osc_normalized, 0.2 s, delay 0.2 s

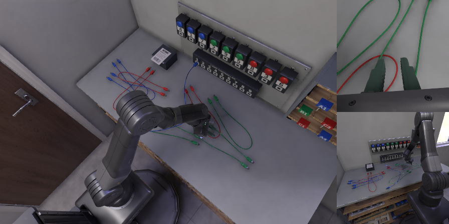R 581 -166 90, 29 -49 -82, -90 -43 -5, 24. Base. Camera 229 -345 1145, 25 37 -90, 66 -74 -12

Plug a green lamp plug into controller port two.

[-0.003, -0.003, -0.001, 0.000, 0.000, 0.000, 0.57, 0.000, 0.000, 0.000]
